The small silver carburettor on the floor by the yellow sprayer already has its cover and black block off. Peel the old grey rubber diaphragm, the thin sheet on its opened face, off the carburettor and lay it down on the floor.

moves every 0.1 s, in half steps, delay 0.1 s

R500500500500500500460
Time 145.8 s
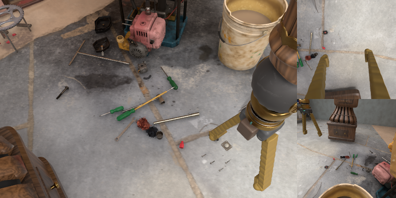C556 R550672310500600500555500416140

R494504514500502500460
R486512534500504500460
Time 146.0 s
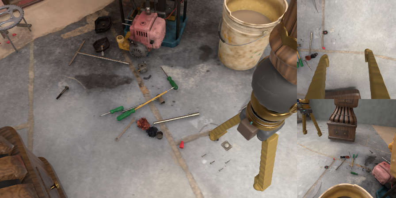C556 R550672311500600500555500416140

R476520559500508500500
R468528579500512500460
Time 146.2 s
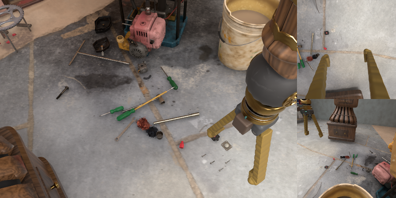C556 R548673315500600500553500415130

R463532591501514502460
R462532593501516502460
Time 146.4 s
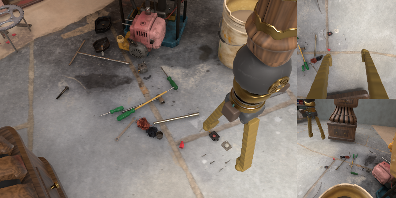C556 R544677325500600500549500413112

R462532593504518503460
R462532593504520503460
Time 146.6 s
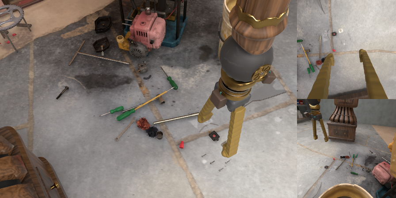C556 R540680335499600500543500410099

R465534594502524504460
R467532595502524504500
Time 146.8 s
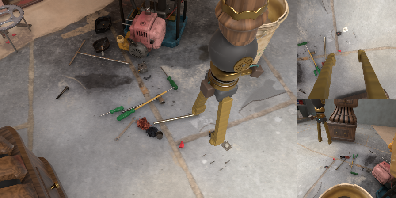C556 R536683342498600501538501407089

R465532594503526505500
R465532594504528507500
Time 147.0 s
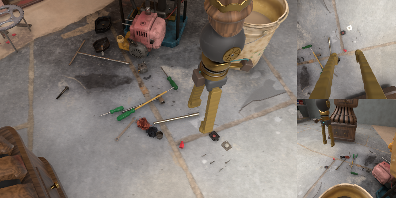C556 R532688355496600501526502404067

R465532594504530507500
R465532594504532507500
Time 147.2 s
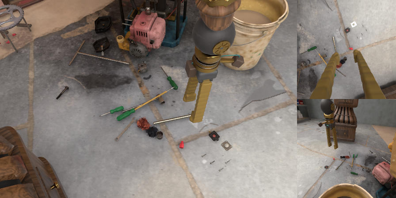C556 R528692365494600502515503401056

R464534592502534508500
R465532590503534510500
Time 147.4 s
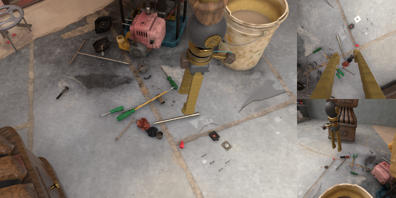C556 R523696375492600503503503400056

R466532584503534510500
R469530581503536510500
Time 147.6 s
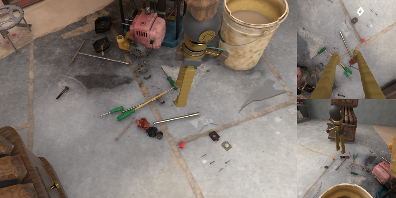C556 R519699385489599504490503401056

R469528576503536510500
R469530572501534511500
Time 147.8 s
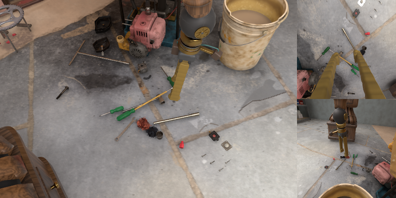C556 R516703393486599506476502403056

R471528571501534511500
R472528568501534511500
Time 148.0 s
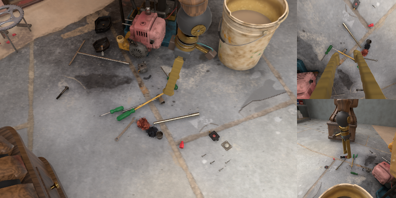C556 R513705399484598507467501406056

R473526565499534512500
R472526564499534512500
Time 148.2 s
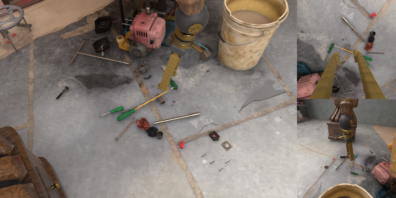C556 R509709408480598509452498412056

R474526560499534512500
R474526560497536513500
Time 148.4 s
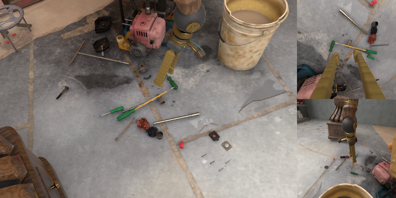C556 R506712415477597510442495419056

R473526558496534511500
R475526557496534511500
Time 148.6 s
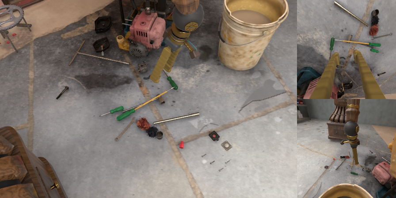C556 R503715422474596512432490428056

R474528556496534513500
R472530555496534513500
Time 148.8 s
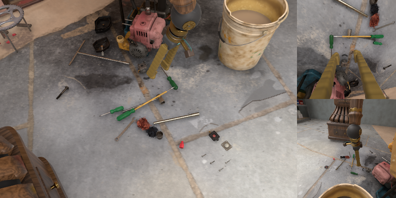C556 R500718428471595513424485437056

R473528554496528511500
R475530548499520507500
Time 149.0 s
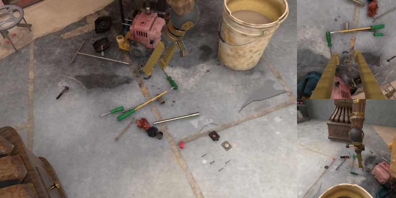C556 R497721434468594514417480447056

R478528540500512504500
R481526530501506502500
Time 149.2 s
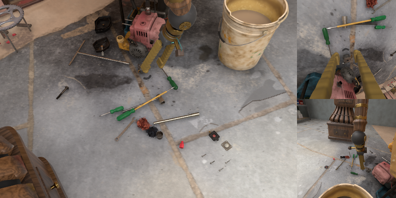C556 R495724439467593515415477453056

R489516519
hold
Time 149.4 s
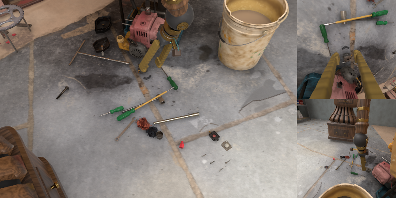C556 R493727442467593515414477454056

hold
hold
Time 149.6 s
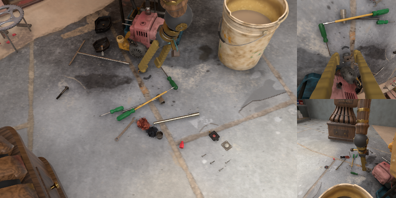C556 R493727442467593516414477454056

hold
R494514505500502500500
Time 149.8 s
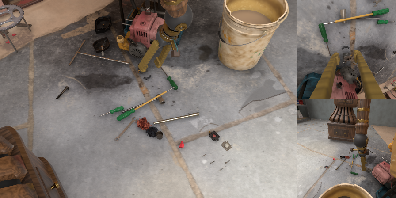C556 R493727442467593516414477454056

R486530512500506500500
R480542514500508500500
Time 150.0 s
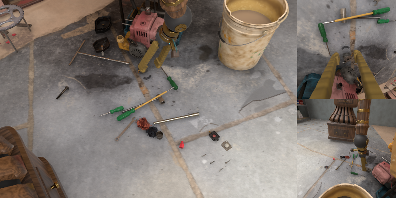C556 R492730443467593516414477455056

R482544518502510499500
R480544514502510499500
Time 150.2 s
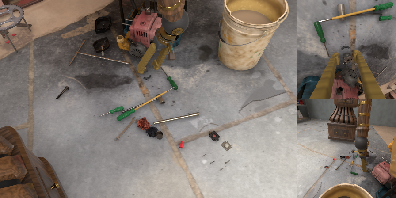C556 R490734445467593517412477458056

R486536512502508499500
R490524507
